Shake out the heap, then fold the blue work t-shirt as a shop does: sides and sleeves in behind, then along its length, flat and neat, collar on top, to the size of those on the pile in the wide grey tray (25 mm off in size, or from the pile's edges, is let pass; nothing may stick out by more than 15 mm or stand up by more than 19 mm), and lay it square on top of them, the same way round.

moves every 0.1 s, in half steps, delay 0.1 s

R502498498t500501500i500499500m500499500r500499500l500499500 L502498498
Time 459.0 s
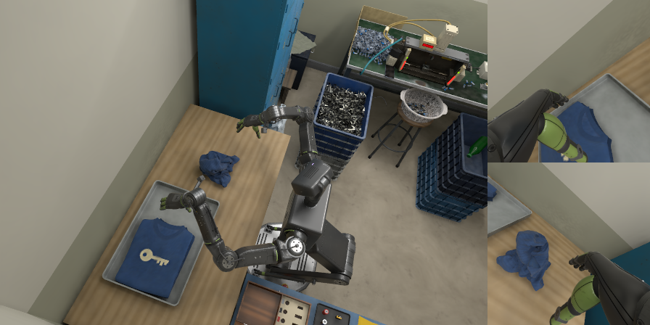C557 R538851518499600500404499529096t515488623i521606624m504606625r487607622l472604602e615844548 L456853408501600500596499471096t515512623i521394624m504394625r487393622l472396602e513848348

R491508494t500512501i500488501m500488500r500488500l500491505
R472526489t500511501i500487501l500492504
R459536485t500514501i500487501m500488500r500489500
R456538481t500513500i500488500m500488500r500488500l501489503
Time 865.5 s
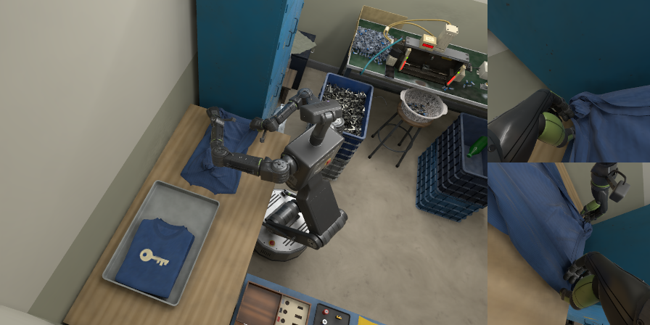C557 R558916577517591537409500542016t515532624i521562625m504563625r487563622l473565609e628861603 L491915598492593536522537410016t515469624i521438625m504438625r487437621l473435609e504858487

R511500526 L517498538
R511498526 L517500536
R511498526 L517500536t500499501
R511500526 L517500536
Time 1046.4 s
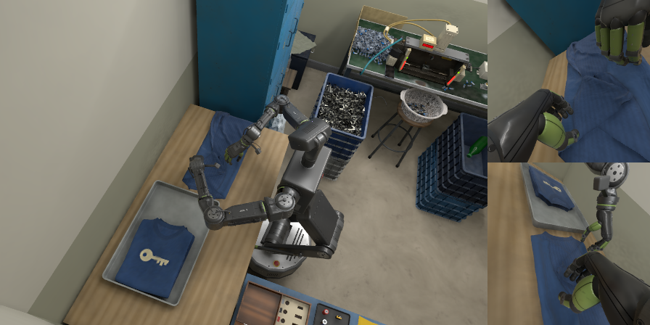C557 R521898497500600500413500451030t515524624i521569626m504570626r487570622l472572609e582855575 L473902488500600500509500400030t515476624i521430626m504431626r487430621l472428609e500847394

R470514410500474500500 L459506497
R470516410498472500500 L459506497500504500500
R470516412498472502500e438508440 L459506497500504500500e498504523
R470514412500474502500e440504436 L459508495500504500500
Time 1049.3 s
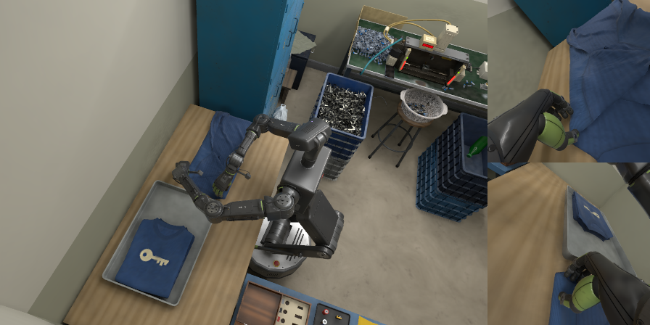C557 R510915461500600500437500422030t515524624i521569626m504570626r487570622l472572609e559865548 L455916487500600500503500400030t515476624i521430626m504431626r487430621l472428609e500856405

R502502500506500497500 L503502504492500501500
R502504500505500495500 L502502502492500499500
R502504502505500495500 L502500502494500499500
L504500501
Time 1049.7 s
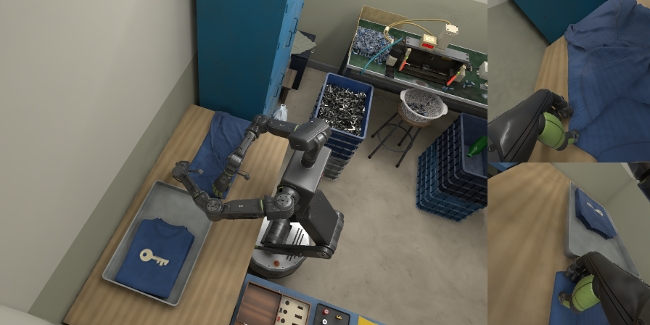C557 R510917461504600504437506422030t515524624i521569626m504570626r487570622l472572609e558864546 L455917487500600495503495400030t515476624i521430626m504431626r487430621l472428609e500855408

R504502499 L504502499
L502502500
R502504502 L502502500
R502502502 L502502502
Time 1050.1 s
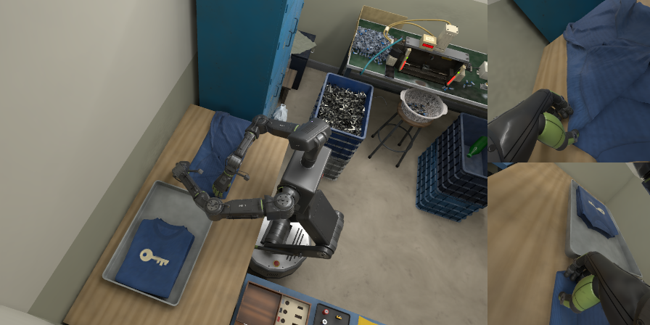C557 R510917461504600504437506422030t515524624i521569626m504570626r487570622l472572609e558865546 L456918487500600494502494400030t515476624i521430626m504431626r487430621l472428609e500856408

R502502502 L502502500
R502504502
Rt500503500i500497500m500499500r500493500l500493500 L502502500t500497500i500502500m500501500r500506500l500506500
Rt501507499i500495499m500498499 Lt501492499i500505499m500503499
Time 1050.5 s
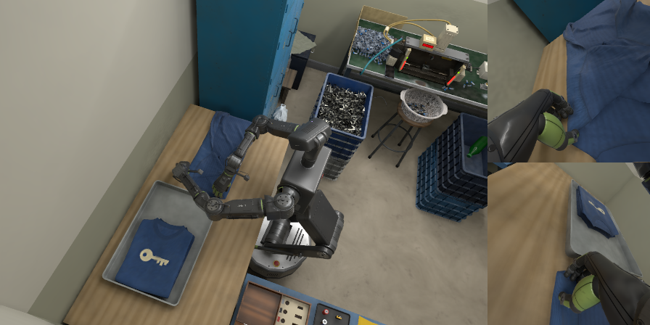C557 R510918461504600504437506422029t515525624i521568626m504569625r487568622l472570609e558865546 L455918487500600495503495400029t515475624i521431626m504431626r487431622l472430609e500856408

Rt501511498i500493499m500496499 Lt501487497i500508498m500504498r500506500
Rr500497500 Lm500504499l501503500
Rt500504499i500498499l500498500 L504502499t500496499i500503500r500502500l501503500
R504502499r500498500 Lt500502501i500500501r500502500
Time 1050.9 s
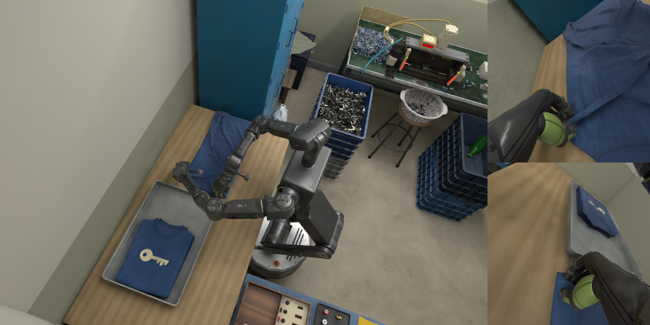C557 R510918461504600504437506422016t515533623i521562625m504566624r487562622l472564609e558865546 L455919487500600495503495400013t516464622i521437624m504435624r487437622l473436609e500856408

Rt500498501i500501501l500498500 Lt499504502
Rt500498501i500501501m500500501 L502502500t499504501r500502500l500502500
R502502502t500497501 Lr500502500
Rt500498501m500499501r500498500l500499500 Lr500502500l500502500
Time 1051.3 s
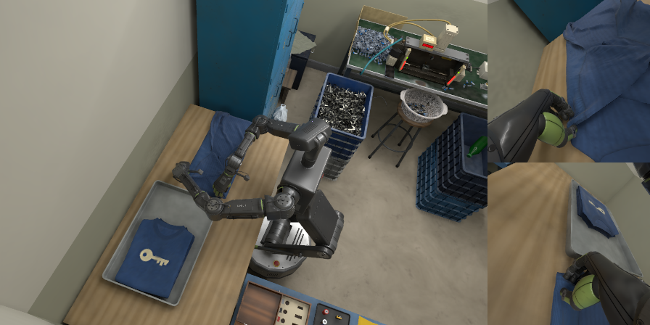C557 R510918461504600504437506422017t515532624i521562625m504565625r487561622l472562609e558865546 L455919487500600495503495400017t515468623i521438625m504436624r487440622l473438609e500856408

Rr500499500 Lt500501501m500501501r500501500
Rt500498500m501500500r500502500l500502500 Lt500502501i500498501m500500501r500498500l500498500
Rt500499500m500499500r500504500l501504500 Lt500499500i500499500m500499500r500499500l500499500
Rt500498501 Lt501494499i500503500m500501500r500501500l500501500
Rt500501500i499500500r500497500l500497500 Lt501488497i500505499m500503499
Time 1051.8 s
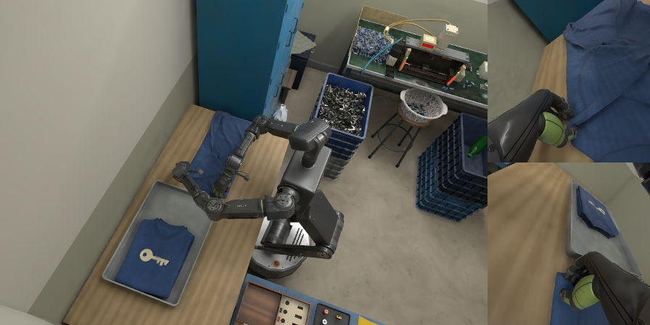C557 R510918461504600504437506422017t515531624i521563625m504564625r487563622l473565609e558865546 L455919487500600495503495400016t515468624i521438625m504436625r487440622l473438609e500856408

Rt501510497i500495499m500498499 Lt501483495i499509498m500505499
Rt502519494i500491497m501495498 L504504497r500502500l500501500
Rt502519494i500491497 Lt501494498l500501500
Rt503521491i499489496m500494498r500499500l500499500 Lt501493497i500507498m500502499r500502500l500502500
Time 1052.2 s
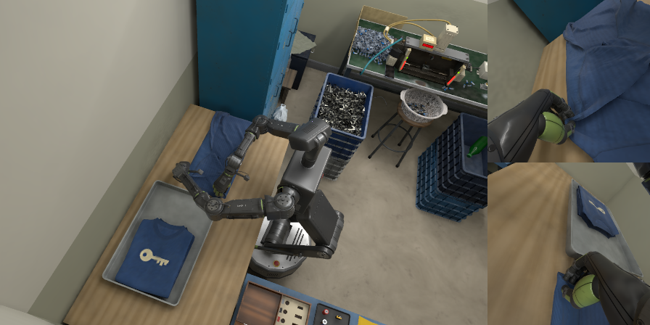C557 R510918461504600504437506422003t515541621i521558624m504560623r487559622l472561609e558865546 L456919487500600495503495400004t515459622i520441624m504440624r487442622l473440609e500856408

R502502500r500498500l500499500
Rt503515493m500496499l500498500 Lt501494498i500506498
Rt503513494i500490497 Li500505499
Rt503517493i500488496m500495499r500499500 Lt502488495i500509497m500503499
R502504502r500498500l500499500 Lt502483493i499512496m500505499
Rt504521490i499486495m500494498l500498500 Lt503478489i499515494m500506498r500501500l500501500
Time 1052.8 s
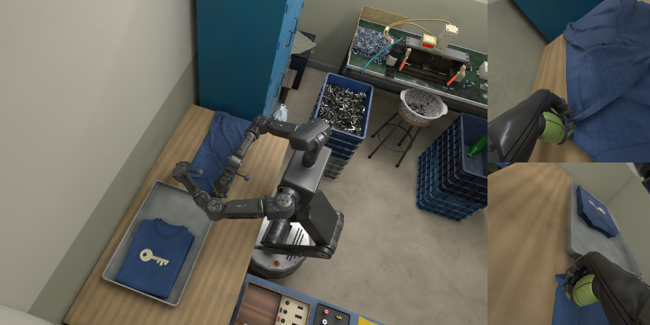C557 R510918461504600504437506422000t515543621i521558624m504559624r487556622l472559609e558865546 L456919487500600495503495400002t515458622i521441625m504441624r487443622l473442609e500856408

R502502502t504522489i499485494m501493497r500498500 Lt503477489i499516494m500506498
Ri499484494 Lt504476488m500507497r500502500
Rt504523488l501499500 Li499517493l500501500
Rm500492497r500499500 Lt504476488i499518493l500502500
Rl500499500 Lm501508497r500501500
Rt504524488i498484493
Rr500499500l500499500 Lt503475487r500501500
Rm500492497 Li498519493r500501500l500501500
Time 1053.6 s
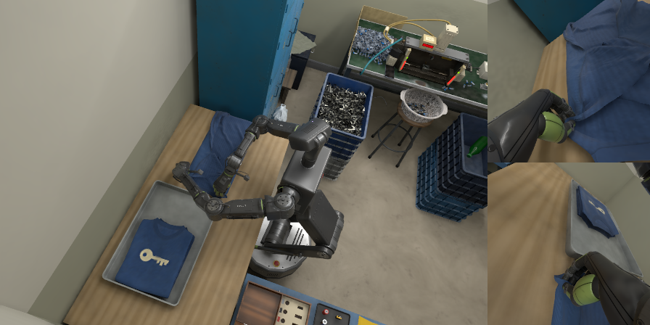C557 R510918461504600504437506422000t515543621i521558625m504558624r487554622l473556609e558865546 L455919487500600495503495400000t516457622i522442625m505442624r487447622l472445609e500856408

Ri499483494
Rl500499500 Lm500508497r500501500
Rm501491496r500499500 Lt503474487m500509497
Rt504525487i498483492r500498500l500499500 Li498519492
Rt504526487i497483493l500499500 Lr500501500l500501500
Lt504473486i499520492
hold
